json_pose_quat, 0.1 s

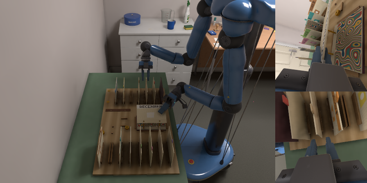R 448 -104 100, 1 53 -85, 100 0 1, 26. L 373 227 96, 64 73 -23, 0 -31 -95, 7. Base. Camera 525 1143 973, -1 -79 -62, -100 2 0
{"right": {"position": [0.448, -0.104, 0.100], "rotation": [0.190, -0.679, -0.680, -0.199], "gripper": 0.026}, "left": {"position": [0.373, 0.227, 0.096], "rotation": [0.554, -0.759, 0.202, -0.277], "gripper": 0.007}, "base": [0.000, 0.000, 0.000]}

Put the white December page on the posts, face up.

{"left": {"position": [0.373, 0.227, 0.088], "gripper": 0.000}}
